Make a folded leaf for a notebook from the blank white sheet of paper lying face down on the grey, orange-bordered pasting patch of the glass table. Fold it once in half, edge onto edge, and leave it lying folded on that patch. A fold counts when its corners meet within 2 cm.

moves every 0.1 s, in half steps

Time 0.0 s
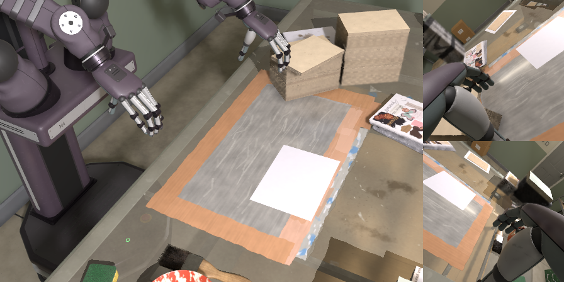C541 R442665469500600500587500451114t515476637i521609641m504609641r487610636l472611618e334572499 L522689559500600500413500549114t515524637i521391641m504391640r487390636l472389618e435579612

R498498501 L498498501
Rt508505502i500504499m500501500
Rt538528503i502518494m500509500r500505499l500501500
Rt565565490i503529487m500533495r498518496l497506496
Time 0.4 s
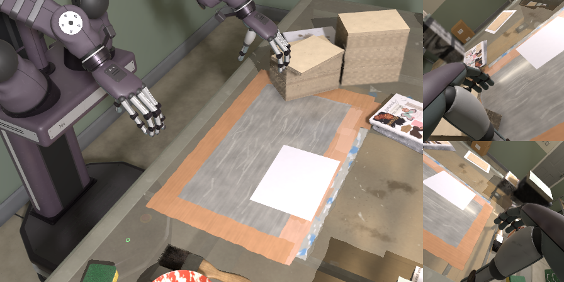C541 R442665469500600500587500451111t544494641i522623637m504617641r487614635l472611618e334572499 L522689559500600500413500549114t515524637i521391641m504391640r487390636l472389618e435579612

Rt558595465i505538476m500541490r497533489l494513491
Rt513603448i503524483m500543478r495539480l490521483
Rt480574458i502512490m500525483l490520481
Ri501508492m500513489r498512490
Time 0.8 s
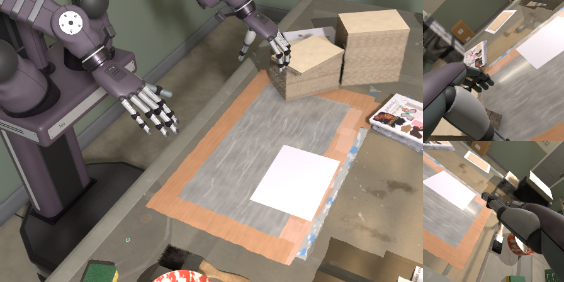C541 R442665469500600500587500451035t573611587i526654616m504667620r482656615l461631603e334572499 L522689559500600500413500549114t515524637i521391641m504391640r487390636l472389618e435579612

Rt485513493m500505495r499506494
Rt492505498l498505494 Lt500499500i500501500m500501500r500501500l500501500
R515508495501490497500l499503496 L497500481t500496501i500502500r500504500l500503502
R544522485499476494500l499503496 L497500450t500481505i500512501m500508500
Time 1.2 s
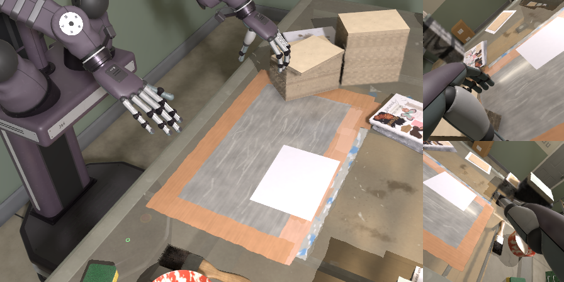C541 R443665469500600500588500452032t562618583i527659610m504671616r482661611l459634600e335572498 L522689559500600500413500549114t515522638i521392641m504391640r487392636l472390619e435579612

R570538474499464489500 L495502420500502500500t500499501i500503500m500503500
R585550469500458487500 L495506404
R587558468500456487500 L495508400499504498500
R585560469499456485500 L495510402
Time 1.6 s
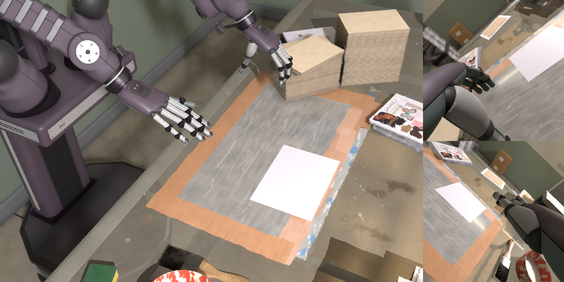C541 R458674464506600501597494476031t561619583i527659610m504671616r481661611l459633600e348575491 L522690542500600500414500550111t515521639i521395641m504395640r487394636l472392620e438581604

R584564467499458485500 L495514402
R582570468500458487500 L495516402499502498500
R580574469500460487500 L494522403
R579576470500462487500 L495526404500502500500
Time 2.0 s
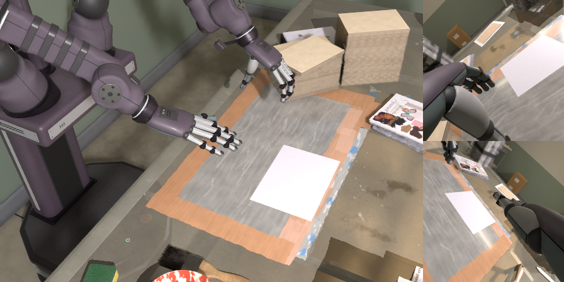C541 R472686460513599503599487500031t561619583i527659610m504671616r481661611l459633600e359586474 L522693526500600500414500551111t515521639i521395641m504395640r487394636l472392620e440585593

R575578471500466487500 L495530406500502500500
R573582472501468488500 L495534406
R569586472499470489500 L496540408499502498500
R567590473499470489500 L495544409
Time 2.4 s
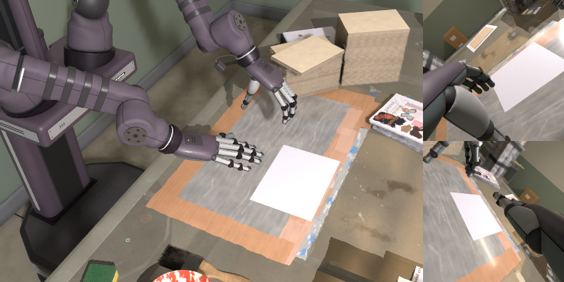C541 R485700455517598506596482519031t561619583i527659610m504671616r481661611l459633600e366609455 L521700510500600500415500552111t515521639i521395641m504394640r487394636l472392620e444591582

R565592474499472489500 L496548412499502498500
R563596478500474491500 L495552415
R561598478500478491500 L497558419e521564438
R559600479499478494500 L496562421499502498500e520568441
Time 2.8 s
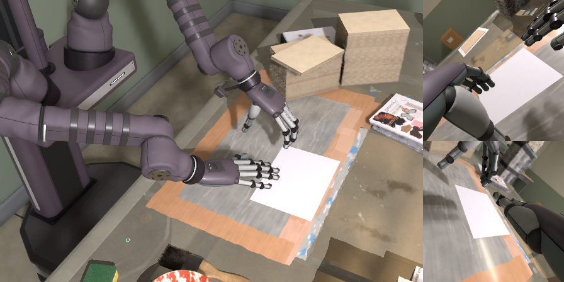C541 R496716451521597509592477533031t561619583i527659610m504671616r481661611l459633600e373636445 L521709496501600500415500553111t515521639i521395641m504394640r487394636l472392620e446600570

R555600481499482494500 L497566432e516570443
R550600484499484494500 L497568441e510568444
R541592488499488494500 L498564456e506560450
R532578493500490496500 L497556468e504552458
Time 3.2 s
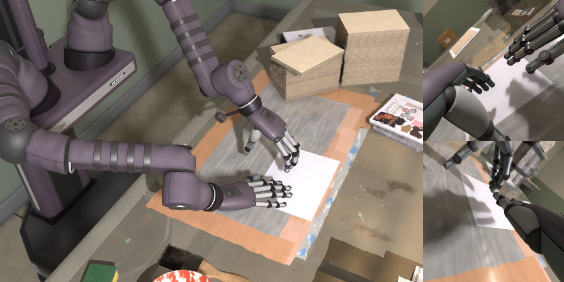C541 R505733448523597511587474541031t561619583i527659610m504671616r481661611l459633600e382659447 L521720486501600500415501553111t515521639i521395641m504394640r487394636l472392620e448611561

R521556496499494498500 L497542481e503540470
R511532499 Le500524482
hold
L499500503
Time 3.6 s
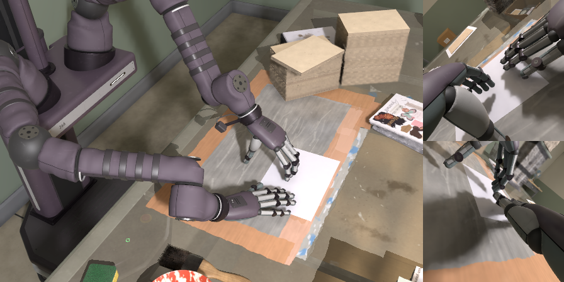C541 R507738448523597512586474543031t561619583i527659610m504671616r481661611l459633600e386666450 L521724484501600500415501553111t515521639i521395641m504394640r487394636l472392620e448615557

hold
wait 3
R497494504 L498498505
L496496506
R497494504
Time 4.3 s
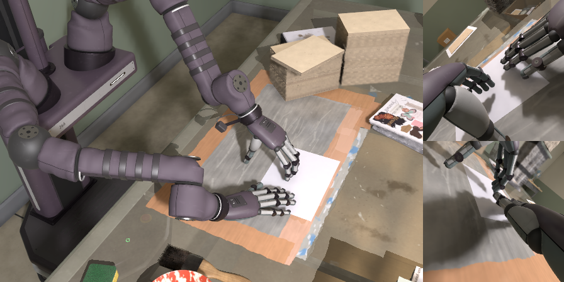C541 R507738448523597512586474543031t561619583i527659610m504671616r481661611l459633600e386666450 L521724484501600500415501553111t515521639i521395641m504394640r487394636l472392620e448615557

hold
hold
R499500503
R496510502
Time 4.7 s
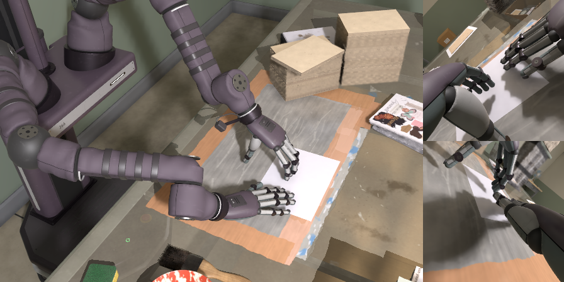C541 R507738448523597512586474543031t561619583i527659610m504671616r481661611l459633600e386666450 L521724484501600500415501553111t515521639i521395641m504394640r487394636l472392620e448615557

R494520501
R494528501
R496528502
R497520504
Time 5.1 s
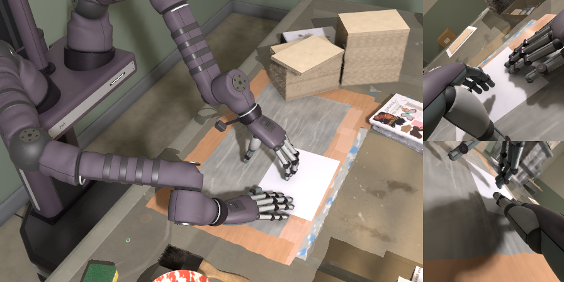C541 R506743448523597512586474543032t561619583i527659610m504672614r481661611l459633600e386668450 L521724484501600500415501553111t515521639i521395641m504394640r487394636l472392620e448615557

R494510505
R476504519500502500500m501498503
R453502535498504501500m501497504
R434502547499506503500m501496505
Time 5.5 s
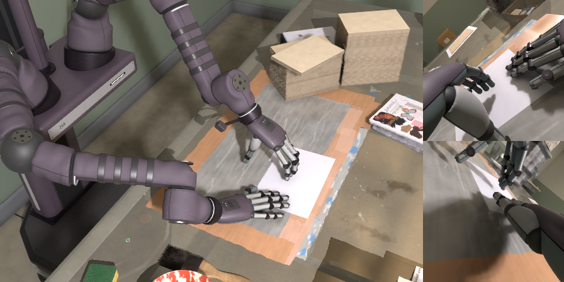C541 R502743450525596511587473542033t561619583i527660609m504673614r481662610l459633600e382667448 L521724484501600500415501553111t515521639i521395641m504394640r487394636l472392620e448615557

R424502554499508503500
R421502557499508503500m501495505
R423502556499506503500
R442504540m501495506
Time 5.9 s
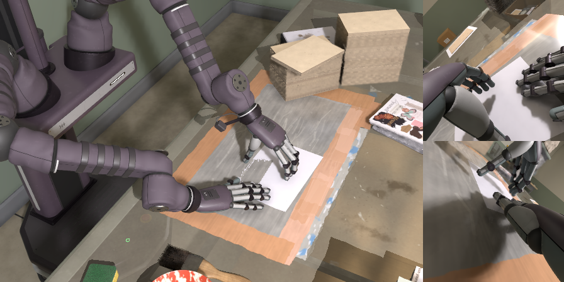C541 R490743459526596510588473538032t561619583i527660610m504672614r481661611l459633600e374653443 L521724484501600500415501553111t515521639i521395641m504394640r487394636l472392620e448615558

R464502522m501495506
R485488510
R494474501500498504500m501494506
R492464475500488504500m501494506
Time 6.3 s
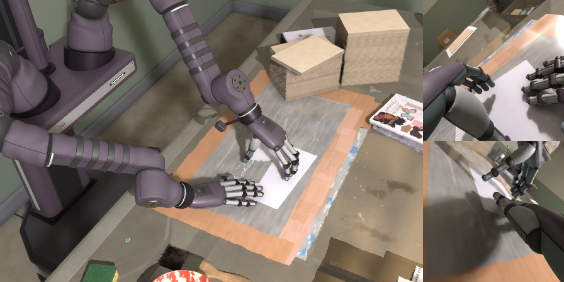C541 R487741460525596510589473538030t561619583i527660610m505668619r481661611l459633600e372648443 L521724484501600500415501553111t515521639i521395641m504394640r487394636l472392620e448615557

R489464443499474503500 L498498501
R483472417498464501500m500503498 L494500496
R482484406500460500500m499504496 L490502489
R481498409502460499500 L487504487
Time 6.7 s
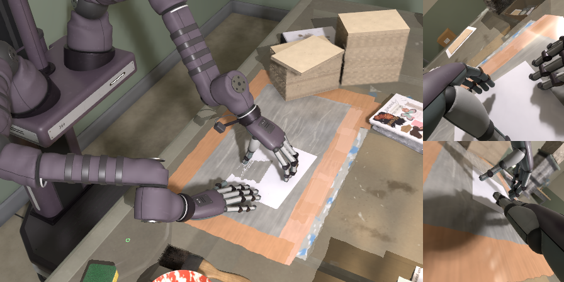C541 R485737447522597514580474555031t561618583i527660610m504670618r481661611l459633600e367662442 L520724483501600500415501553111t515521639i521395641m504394640r487394636l472392620e448615557

R485510420503462501500 L488504486
R487510448503474501500m500501499 L491502491
R493506477 L494500496
hold
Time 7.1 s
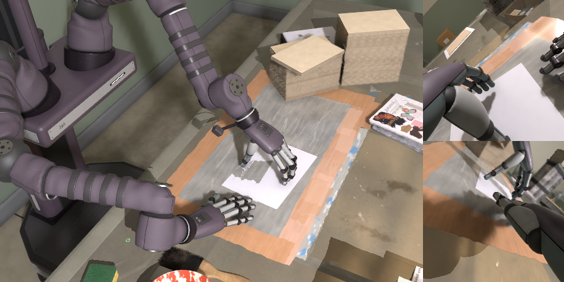C541 R484739438520596518571473565032t561618583i527660610m504671616r481661611l459633600e374670445 L519725481501600500415501553111t515521639i521395641m504394640r487394636l472392620e447616556

R497498499498498501500
hold
hold
hold
L499502503500504500500
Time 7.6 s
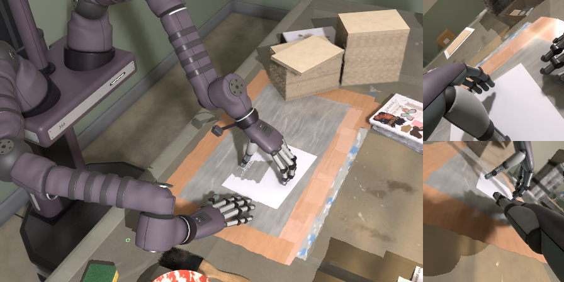C541 R484739438519597518571474565032t561618583i527660610m504671616r481661611l459633600e375670445 L519725481501600500415501553111t515521639i521395641m504394640r487394636l472392620e447616556

L496508500500508500500
L496514500498510501500
L496516500
L496514502
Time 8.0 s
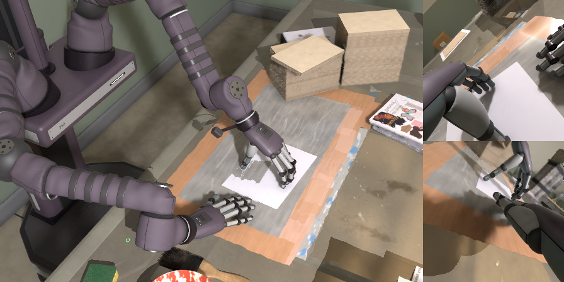C541 R484739438519597518571474565032t561618583i527660610m504671616r481661611l459633600e375670445 L518727480501600499418501557111t515521639i521395641m504394640r487394636l472392620e447617555

L496510502500502500500
L499510503
L498508505
hold
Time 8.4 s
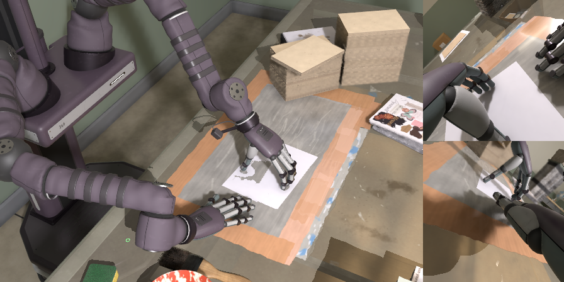C541 R484739438519597518571474565032t561618583i527660610m504671616r481661611l459633600e375670445 L519728480502600499418502558111t515522638i521395641m504395640r487394636l472392620e447618555

hold
hold
Lm500499501
Lt500493501i500505500m500506501r500505500l501506501
hold
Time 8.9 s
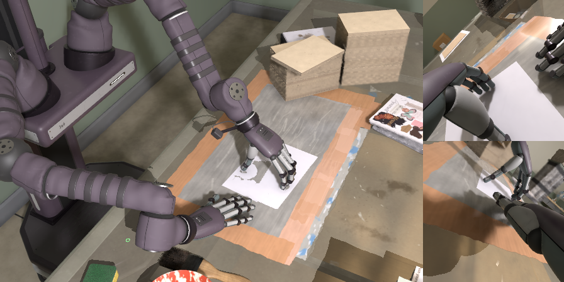C541 R484739438519597518571474565032t561618583i527660610m504671616r481661611l459633600e375670445 L519728480502600499418502558107t515520638i521398641m504396640r488397636l473397621e447618554

Li500505500r500505500l500504500
L495508507t500498501i500501500m500501500r500505500l500503500
Lt500496502i500502500m500501500r500505500
Lt500494503i500503500m500502500
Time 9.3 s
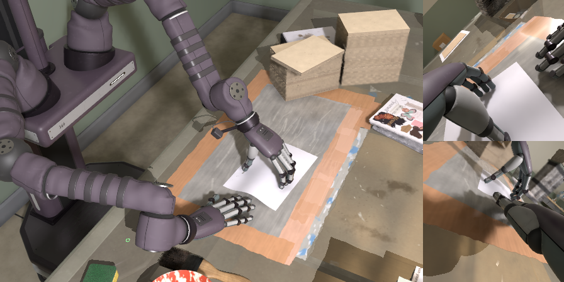C541 R484739438519597518571474565032t561618583i527660610m504671616r481661611l459633600e375670445 L518728480501600499418501558102t514517640i521402641m504399640r488403636l473401621e447618555

L496508506
Lt501494501i500502500r500501500l500501500
Lt501494501m500502500l500502500
L501506502i500502500r500502500
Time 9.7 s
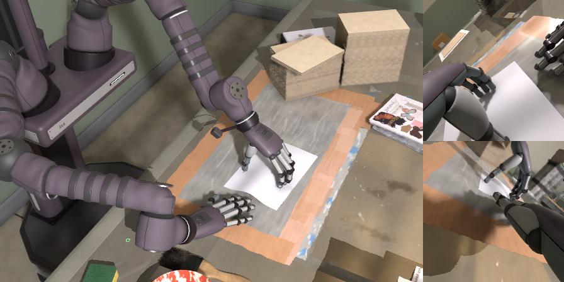C541 R484739438519597518571474565032t561618583i527660610m504671616r481661611l459633600e375670445 L518728480501600500418501558098t515515640i521403640m504400640r488404636l473403621e448618555

Lt500493501i500503500m500503500r500502500l500502500
Lr500502500
Lt500495501m500503501r500502500l500502500
Lr500502500
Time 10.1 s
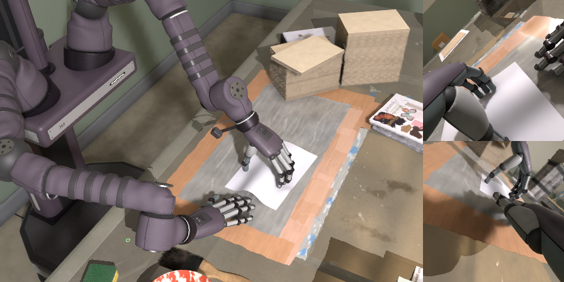C541 R484739438519597518571474565032t561618583i527660610m504671616r481661611l459633600e375670445 L518728480501600500418501558094t514513640i521406640m504402640r488407636l473405621e448618555

Lt501497500r500502500l500502499
Lt501498500
hold
Lm500502500r500501500
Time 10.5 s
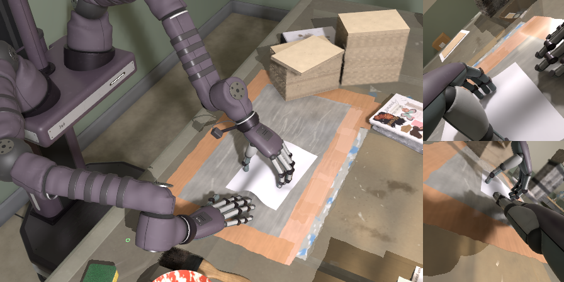C541 R484739438519597518571474565032t561618583i527660610m504671616r481661611l459633600e375670445 L518728480501600499418501558093t515513640i521406640m504403640r488409636l473407620e447618555

R495502512500504500500 Ll500501500
R487510522500508500500
R487514531500510500500 Lr500501500
R497512535
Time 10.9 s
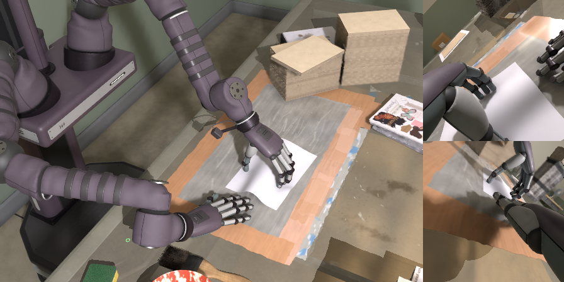C541 R482741441520597517574474563032t561618583i527660610m504671616r481661611l459633600e371670444 L518728480501600500418501558093t515513640i521406640m504403640r488410636l473407620e448618555

R508508534
R513502531
R516500528 L498506505
R516498528
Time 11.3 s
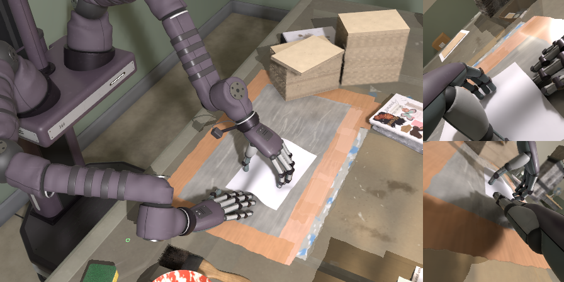C541 R484742446520597517574474562031t561618583i527660610m504671616r481661611l459633600e371670444 L518728480501600499418501558093t515513640i521406640m504403640r488410636l473407620e448618555

R519498529
R519498529
R513498522
R507498514
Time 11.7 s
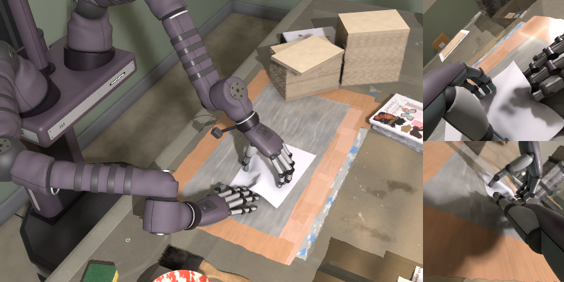C541 R487742450520597517574474562031t561618583i527660610m504671616r481661611l459633600e373669444 L518728480501600499418501558093t515513640i521406640m504403640r488410636l473407620e448618555

hold
hold
hold
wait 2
R493496495i501499500
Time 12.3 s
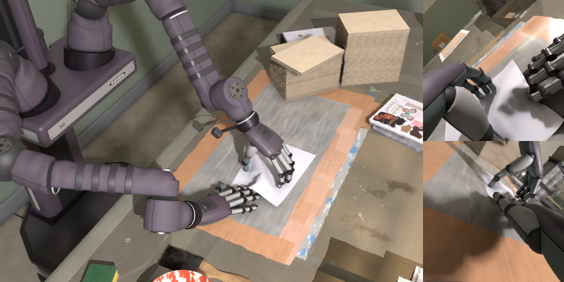C541 R487742450520597517574474562031t561618583i527660610m504671616r481661611l459633600e373669444 L518728480501600500418501558092t515513640i521406640m504403640r488410636l473407620e448618555

R486496485 Lt500497500i500501500
R478496473 Lt500493501i500503500m500503500
R475496468i500501500 Lt500492501
R477496462 Li500503500r500501500l500501500
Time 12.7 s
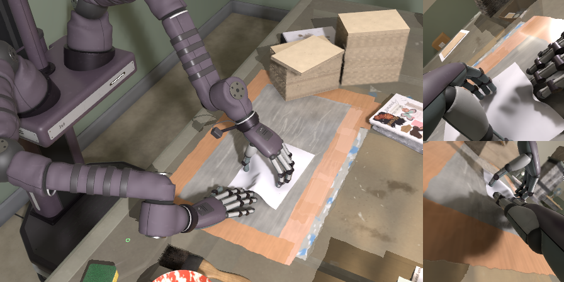C541 R484741446520597517574474562031t561618583i528659610m504671616r481661611l459633600e371669444 L518728480501600500418501558089t514511640i521408640m504405640r488410636l473407620e447618555

R482494464 Lt501494501r500502500l500502500
R489496474 Lt501496500m500502500
hold
Lr500501500l500501500
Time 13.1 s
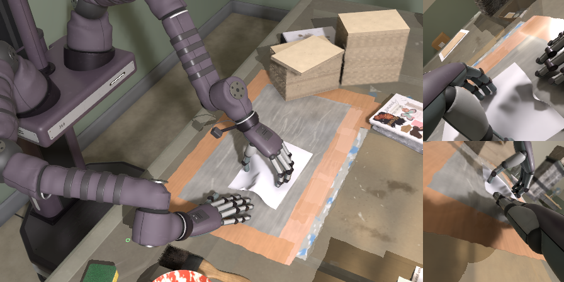C541 R482741441520597517574474562031t561618583i528660610m504671616r481661611l459633600e370669443 L518728480501600500418501558086t515509640i521409640m504407640r488412636l473409620e448618555

Lr500502500l500502500
hold
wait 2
Lt500499500
R499500507501506497500
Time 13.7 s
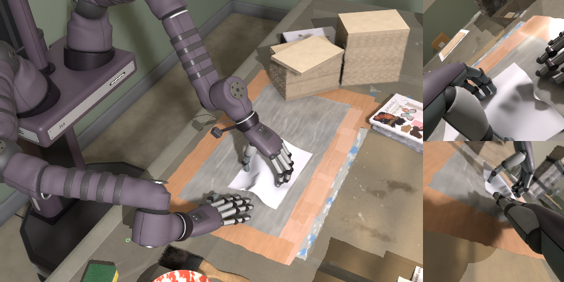C541 R482741441520597517574474562031t561618583i528660610m504671616r481661611l459633600e370669443 L518728480501600500418501558085t515508639i521409640m504407640r488413636l473411620e448617555

R499508521503520492500e462510490
R501514533505530488500
R504516543507534487500 Lr500501500
R508512547506530490500
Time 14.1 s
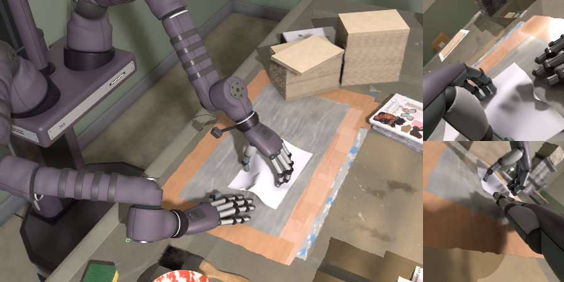C541 R483743445527595516580469551031t561618583i527660610m504671616r481661611l459633600e363670441 L518728480501600500418501558085t515508639i521410640m504407640r488414636l473411620e448618555

R511508544505520493500 Lm500501500
R512502537503510496500
R512500528
R513498522500496500500
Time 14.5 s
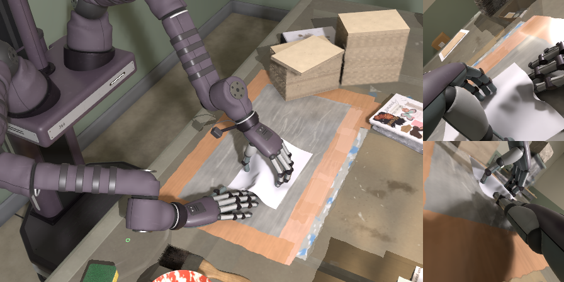C541 R485744451531594516584466543031t561618583i527660610m504671616r481661611l459633600e362667441 L518728480501600500418501558085t515509639i521410640m504407640r488414636l473411620e448618555

R513498513500486500500
R514494502496476502500
R518490491495468507500
R516486487493468508500 Ll500501501
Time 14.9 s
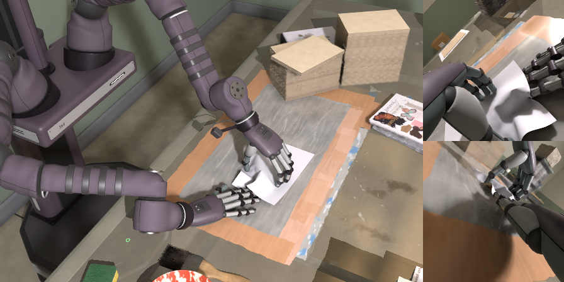C541 R487744452528594518579467552031t561618583i526660610m504671616r481661611l459633600e367671443 L518728480501600500418501558084t514508639i521410640m504408640r488414636l473411620e448618555

R511488490495478507500i502499499
R503494496497488504500
R500496500 Lt501498500
hold
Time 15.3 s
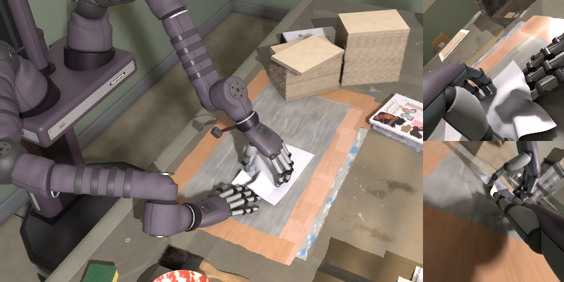C541 R488743450523595519575470560031t561618583i527659609m504670617r481661611l459633600e372672444 L518728480501600500418501558084t514508639i521410640m504408640r488414636l473412621e448618555

Ri500499502
L499498503i500501500
L499492503t501502501i500497501m500498501r500496500l500496501
Ri501500500m501501499 L501484502t501508501i500491501m500492501r500487501l499487501
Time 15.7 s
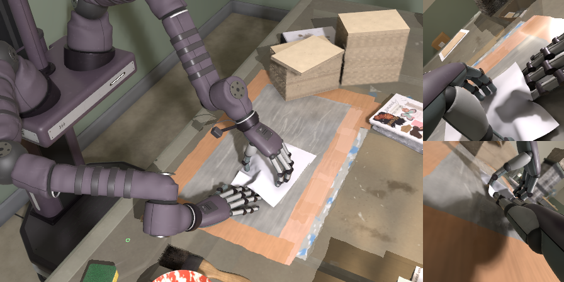C541 R488743450523596519574470560031t561618583i527658611m504670617r481661611l459633600e372672444 L518727481501600500418501558087t515510640i521408641m504406641r488411636l473408622e448617555

L498468501t501510500i500486500m500488500r500482500l499483499
R499496503i500501499 L500452504t500510498i500489499m500490499r500486499l500491499
Rm500499500 L506454535502500504500m500495500
L516466568504500509500i500498500l500498499
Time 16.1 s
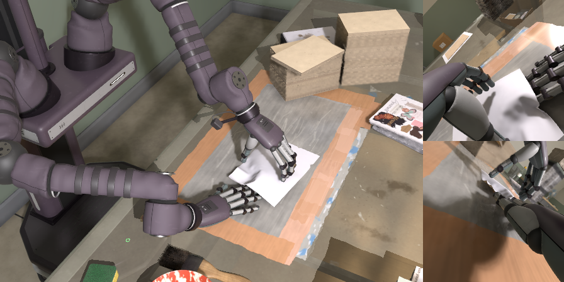C541 R488742450523596518574470560031t561618583i528659610m505671616r481661611l459633600e372671444 L518721481501600500418501558110t515521639i521395640m504395640r488395636l473396621e448614559

L529480597508498512500l500496498
L536488607508500512500
L543494613506500508500
L549498612504500507500
